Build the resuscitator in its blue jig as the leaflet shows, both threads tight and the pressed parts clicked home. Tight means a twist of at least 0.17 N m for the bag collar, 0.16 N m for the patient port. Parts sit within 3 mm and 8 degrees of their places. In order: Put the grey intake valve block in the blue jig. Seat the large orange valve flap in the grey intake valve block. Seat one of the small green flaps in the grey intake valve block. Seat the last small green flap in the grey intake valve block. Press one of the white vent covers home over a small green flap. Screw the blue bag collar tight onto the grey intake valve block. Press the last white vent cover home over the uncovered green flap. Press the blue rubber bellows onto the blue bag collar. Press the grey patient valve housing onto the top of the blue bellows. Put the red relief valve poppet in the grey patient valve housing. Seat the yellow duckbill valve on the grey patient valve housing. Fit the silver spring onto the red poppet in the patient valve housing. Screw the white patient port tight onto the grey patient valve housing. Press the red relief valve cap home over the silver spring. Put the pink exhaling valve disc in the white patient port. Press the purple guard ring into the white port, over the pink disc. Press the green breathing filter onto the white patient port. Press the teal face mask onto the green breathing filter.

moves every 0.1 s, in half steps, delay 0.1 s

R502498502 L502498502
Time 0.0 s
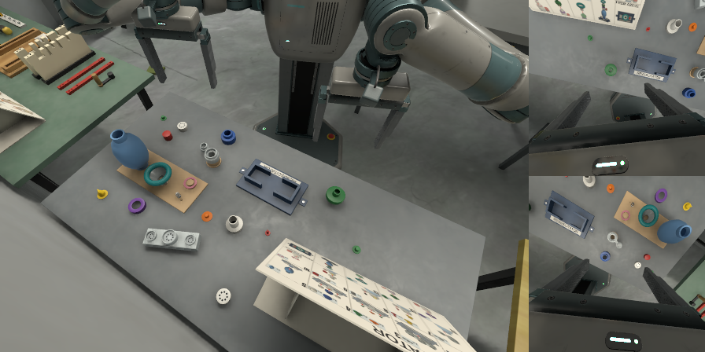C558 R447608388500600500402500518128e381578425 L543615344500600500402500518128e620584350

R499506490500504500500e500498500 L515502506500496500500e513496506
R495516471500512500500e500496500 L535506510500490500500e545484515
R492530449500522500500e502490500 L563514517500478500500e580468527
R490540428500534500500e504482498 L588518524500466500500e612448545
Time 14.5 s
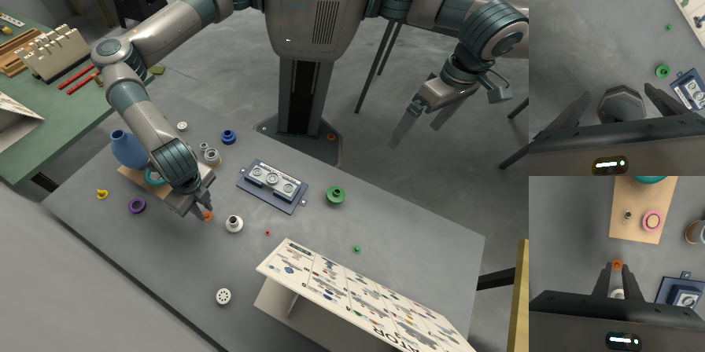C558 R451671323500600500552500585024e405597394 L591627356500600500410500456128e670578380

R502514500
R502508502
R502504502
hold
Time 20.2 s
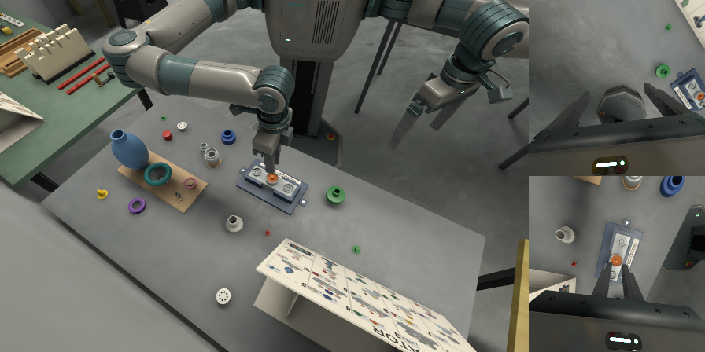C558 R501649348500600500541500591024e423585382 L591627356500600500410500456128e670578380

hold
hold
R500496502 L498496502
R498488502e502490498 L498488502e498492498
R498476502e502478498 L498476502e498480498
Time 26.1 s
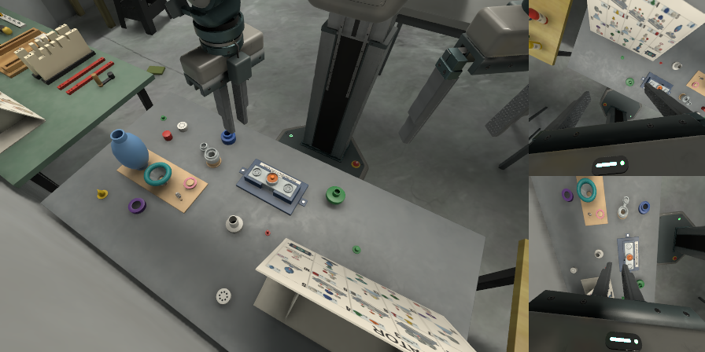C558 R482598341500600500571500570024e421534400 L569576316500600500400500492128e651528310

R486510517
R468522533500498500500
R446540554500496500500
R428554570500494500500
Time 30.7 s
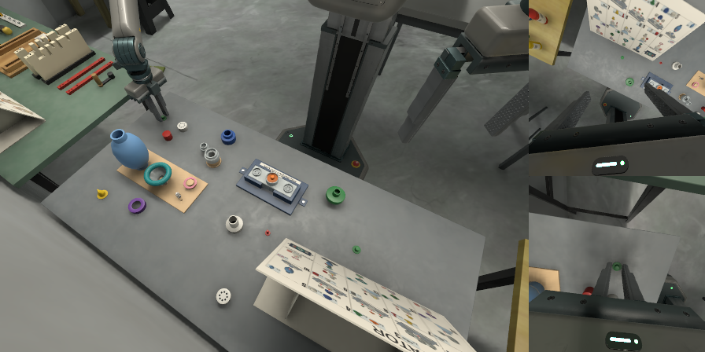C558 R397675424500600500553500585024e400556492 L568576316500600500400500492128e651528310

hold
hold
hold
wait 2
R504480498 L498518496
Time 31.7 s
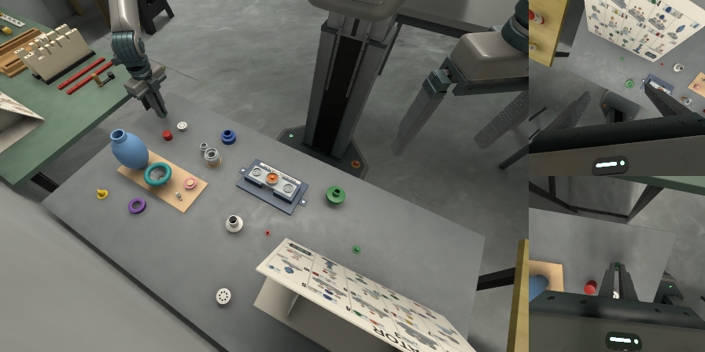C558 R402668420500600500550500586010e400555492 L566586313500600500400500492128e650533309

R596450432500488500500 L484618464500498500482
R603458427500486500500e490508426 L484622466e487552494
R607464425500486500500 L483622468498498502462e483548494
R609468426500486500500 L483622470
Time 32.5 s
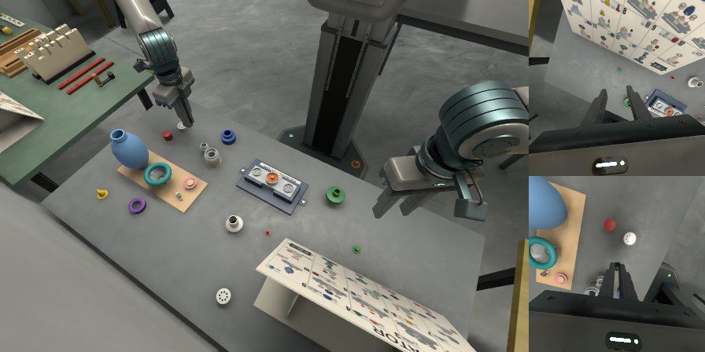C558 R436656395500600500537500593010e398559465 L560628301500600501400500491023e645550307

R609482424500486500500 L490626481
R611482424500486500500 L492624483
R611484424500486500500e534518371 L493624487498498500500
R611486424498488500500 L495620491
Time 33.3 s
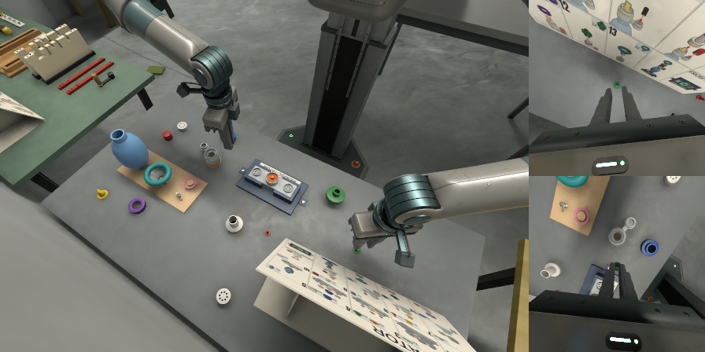C558 R471652369500600500523500597010e408566428 L558665297501600500401501490023e637567309

R600512431498488500500
R583522445498490500500 L500504502
R559532460
R533540477
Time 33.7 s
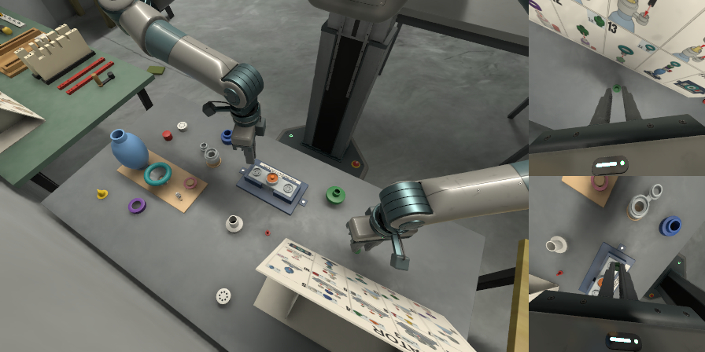C558 R486655358500600500517500599010e420570410 L558670297500600500401500490023e636570309

R515540490e520520486
R504530498
hold
hold
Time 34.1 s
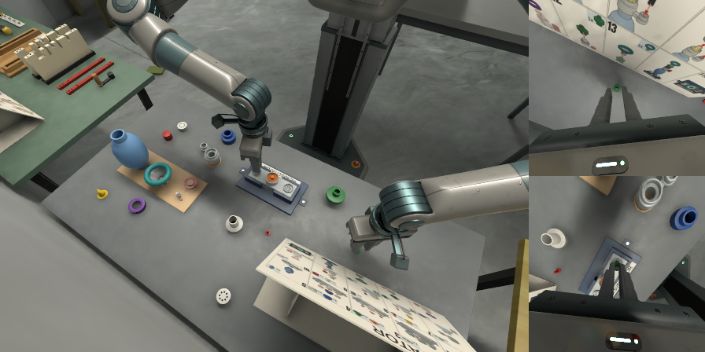C558 R489662355500600500516500599010e424574407 L558670297500600500401500490023e636570309

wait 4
R498498504
hold
hold
hold
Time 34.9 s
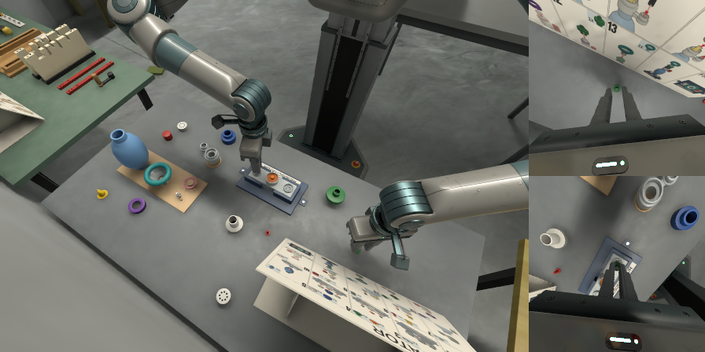C558 R489662356500600500516500599010e424574407 L558669297500600500401500490023e636570309

hold
R498502502
R498506502
R498510504
R500510504
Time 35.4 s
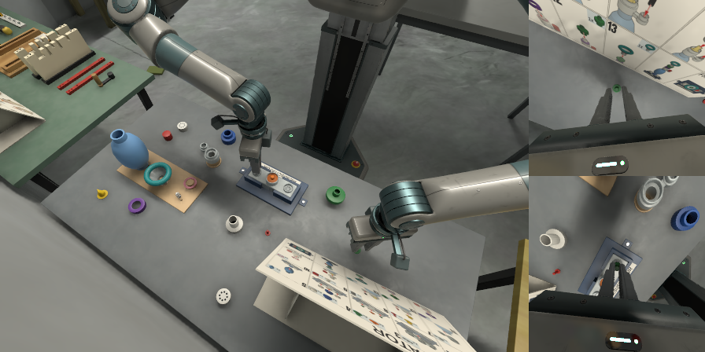C558 R489662355500600500516500599010e424574407 L558669297500600500401500490023e636570309

R500512502
R500512502
R500512502
R500510502
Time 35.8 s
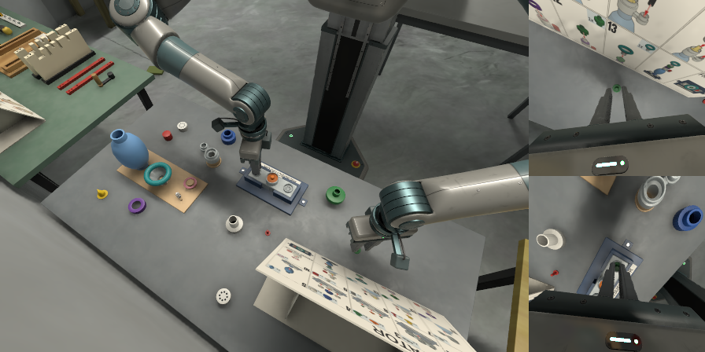C558 R489664355500600500516500599010e424576407 L558669297500600500401500490023e636570309

hold
R500504504
hold
hold
R500498502
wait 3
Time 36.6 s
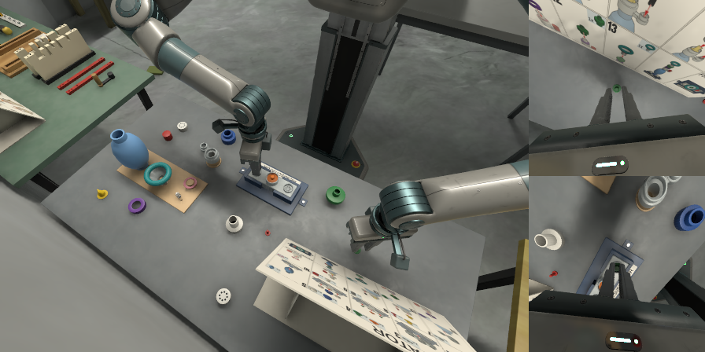C558 R489665355500600500516500599010e425576407 L558670297500600500401500490023e636570309

R500498502500500500515 L500510502
R500498502500500500510 L500520502
L500526502
L500522502
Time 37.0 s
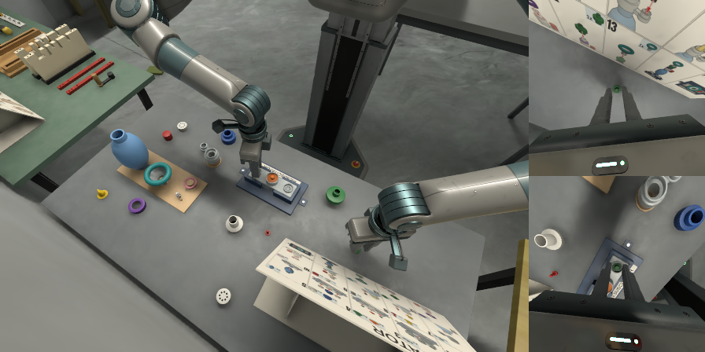C558 R489665355500600500516500599020e425576407 L558672297500600500401500490023e636572309

R500488502 L502516502
R500480504 L502510504
R500480504
hold
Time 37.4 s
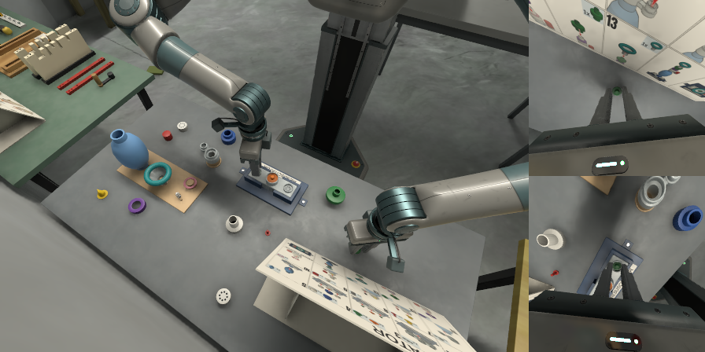C558 R489663356500600500516500599020e424575407 L559675297500600500401500490023e635573310

hold
L500498502500500500477
hold
hold
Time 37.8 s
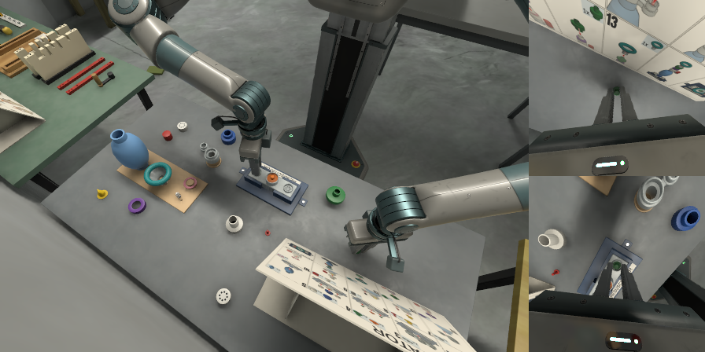C558 R489663356500600500516500599020e424575407 L559675297500600500401500490010e635573310

hold
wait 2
R493482507500498502500 L496476504500496500500
R482466516500496500500 L489456511500490500500
R456456535500492500500 L473436525500480500500
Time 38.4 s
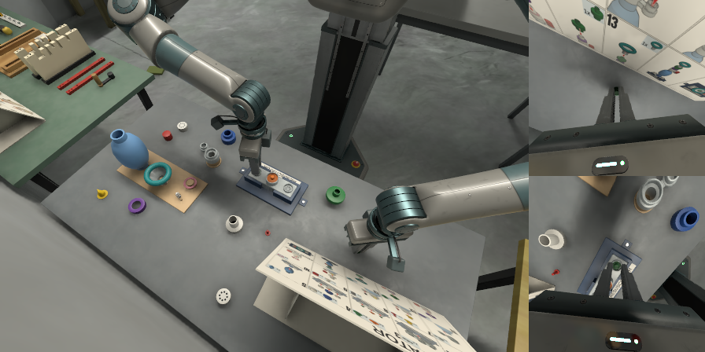C558 R488662356500600500515500599020e424575407 L558673297500600500401500489010e635573310

R432458555500488500500 L455430545500468500500
R412468571500486500500 L435432561500460500500
R401478578500484500506 L424438572500456500500
R396488581500484500500 L417448579500454500500
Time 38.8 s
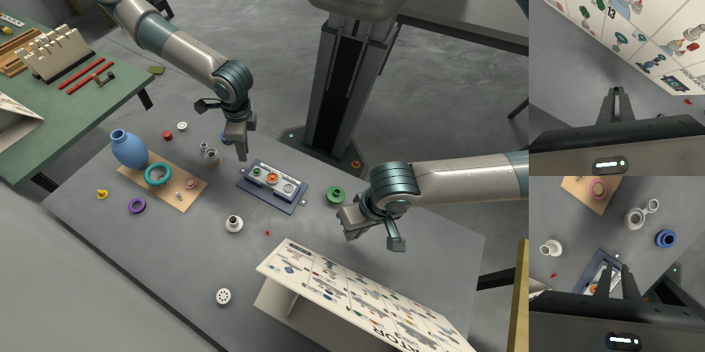C558 R475655366500600499507501600027e412568421 L549661306500600500405500467010e631571308

R394494583502484500508 L415456581500452500500
R394498583502484500500e445466615 L412464583502452500500e411518490
R394502583502484500509e453464616 L410470585502454500500
R396504583500484500500e461466616 L410474585500454500500
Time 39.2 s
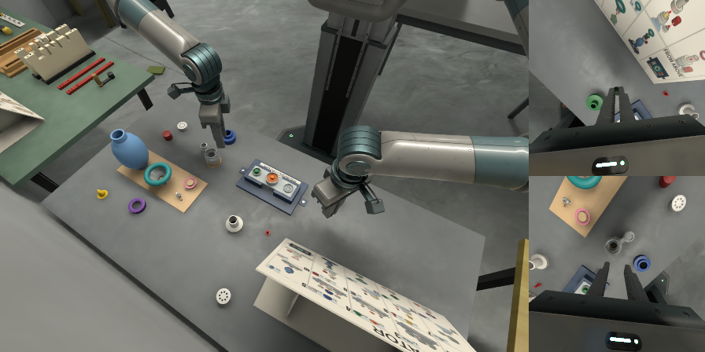C558 R457655380500600500498500600044e403562441 L534655320500600500418500442010e617573306

R396508583500484500505 L410480587500454500500
R396512583500484500500 L412490585500454500500
R396516581500484500500 L417502579500456500500
R396522581502484502500 L432520567500462502500
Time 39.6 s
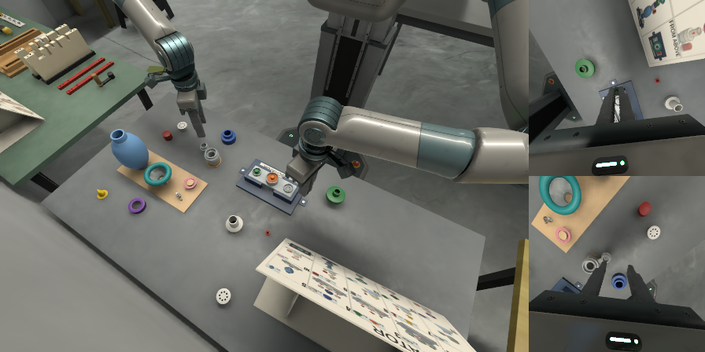C558 R441656393500600500489500599049e399558457 L521652333501600500434500425010e604577307

R401526580502484502500 L450536549500470502500
R407534574500486502500 L473544529500482502500
R418540565500486502500e501488566 L489546513
R442544548 L497530506
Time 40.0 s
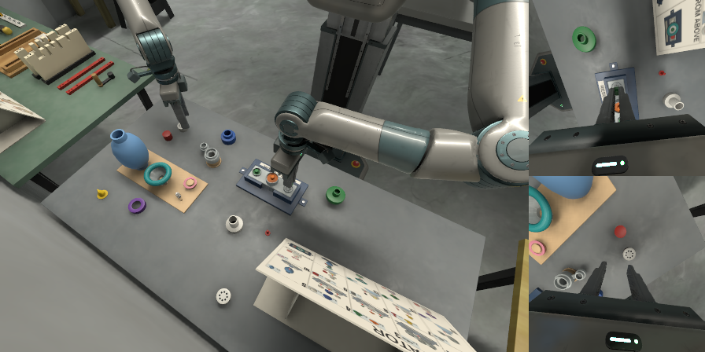C558 R425661406500600500480500598049e398556475 L513658341500600500447500415010e592584311

R464542530500494500500 L502516500
R484528514
R493514505
hold
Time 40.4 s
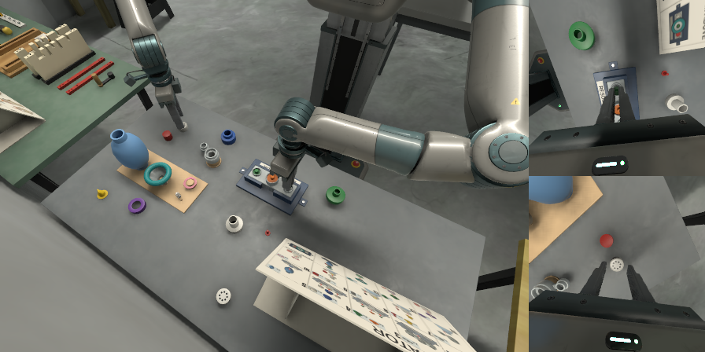C558 R418668411500600500477500597049e398555481 L512662341500600500447500415010e592587312

hold
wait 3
R506496499
L504498500
hold
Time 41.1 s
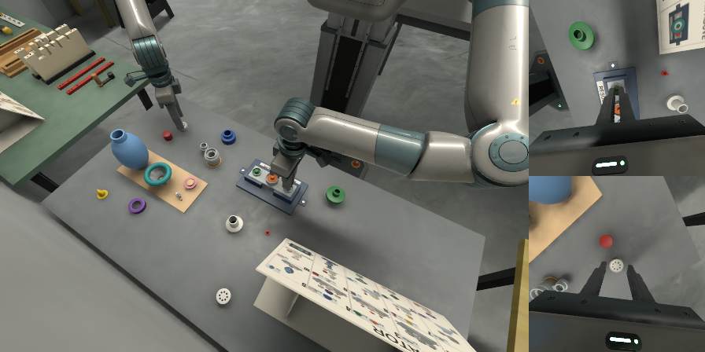C558 R418668411500600500477500597049e398556481 L512661341500600500447500415010e592587312

hold
hold
L502500500
L502502500
L504506500
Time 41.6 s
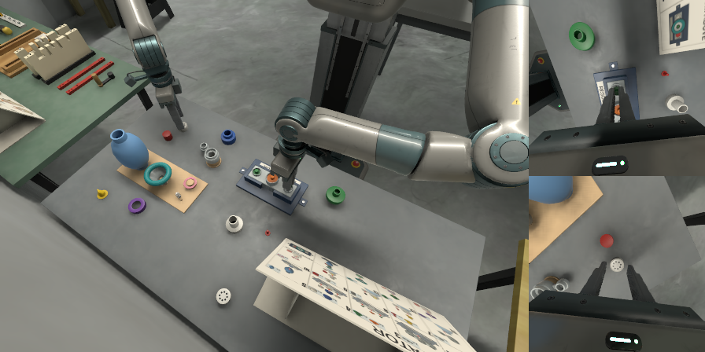C558 R419668411500600500477500597049e398556480 L512662341500600500447500415010e592587312

L504510500
L504512500
L502512500
L502512502
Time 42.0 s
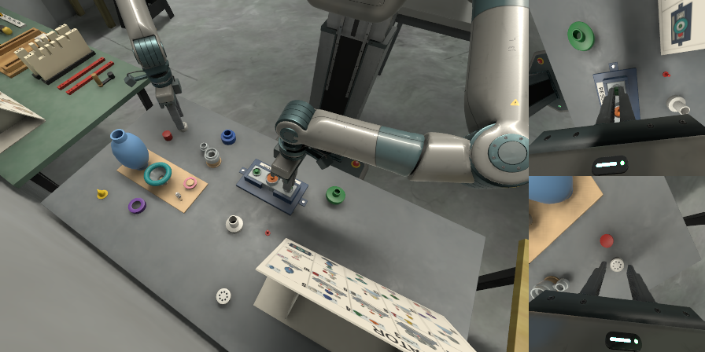C558 R419668411500600500477500597049e398556480 L513663341500600500447500415010e593587312

L502512502
L502512500
L502508500
hold
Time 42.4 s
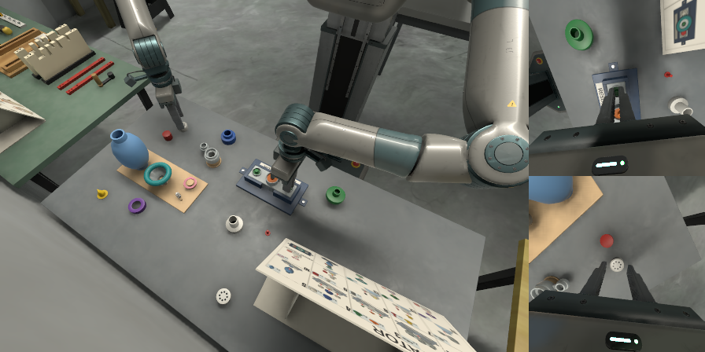C558 R419668411500600500477500597049e398556480 L513665341500600500447500415010e593588313

hold
L502498500
hold
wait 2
R502512500 L502498500500500500515
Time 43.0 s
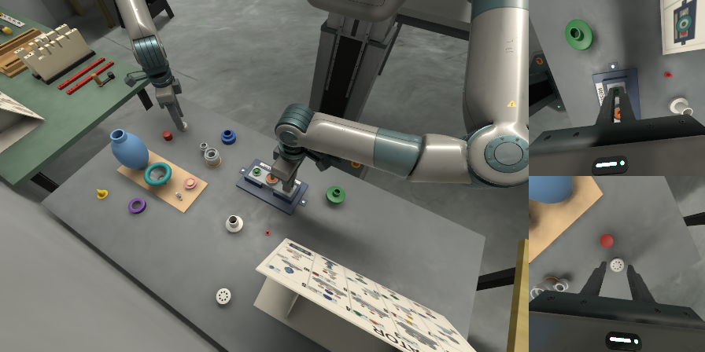C558 R419668411500600500477500597049e398556480 L513665341500600500447500415010e593588313

R502528500 L502498500500500500510
R502536500
R502534502
R502522502 L502488500
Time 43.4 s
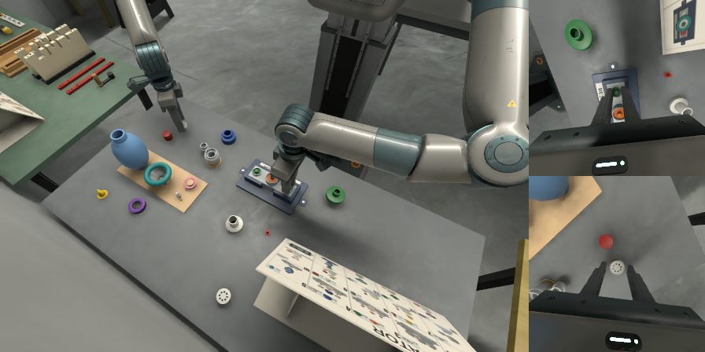C558 R418674411500600500477500597049e398558478 L512665341500600500447500415020e592588313

R502512500 L504480502
R502504500 L504480502
hold
hold
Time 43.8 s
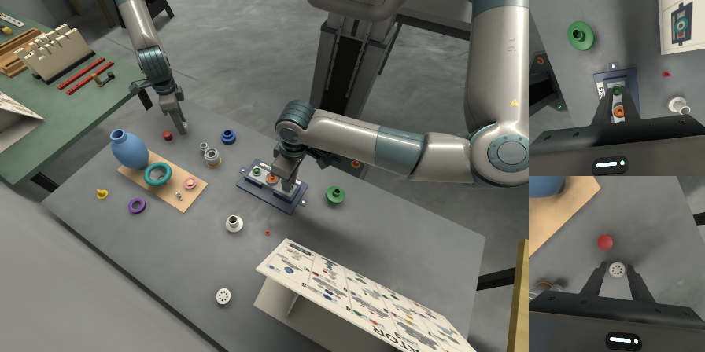C558 R418675411500600500477500597049e399559478 L513663341500600500447500415020e593587313

R502498502500500502460
R502498502500500502460
R502498502500500500465 L502498500
R502498500
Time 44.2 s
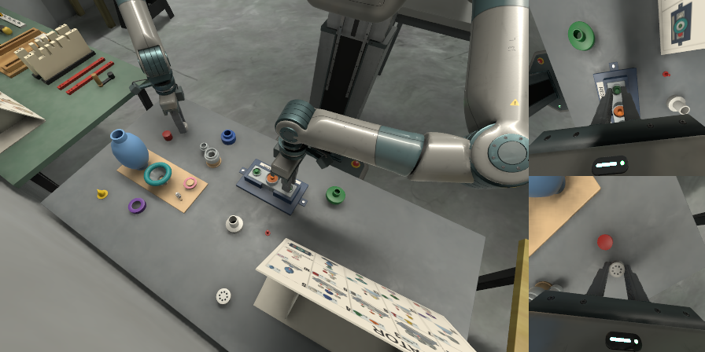C558 R418675411500600500477500597035e399559478 L513663341500600500447500415020e592587312

hold
hold
hold
R504476498 L515488496
R511452495 L532476487
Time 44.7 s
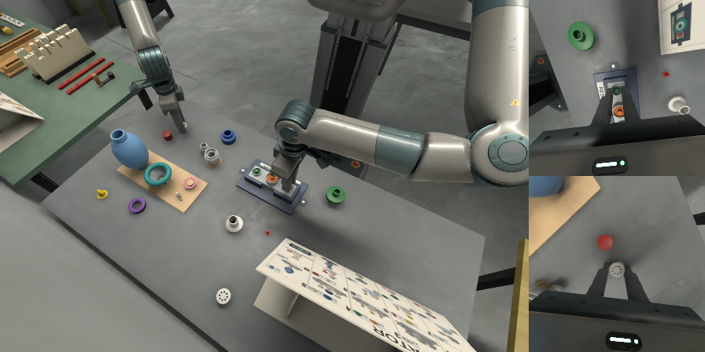C558 R418675411500600500477500597035e399559478 L513663341500600500447500415020e592587312

R526426483500504502500 L563466475
R548414469502508500500 L591464462500498500512
R570416449502510500500e494480447 L610468454
R588426435502510500500e497492421 L618472449500500500528
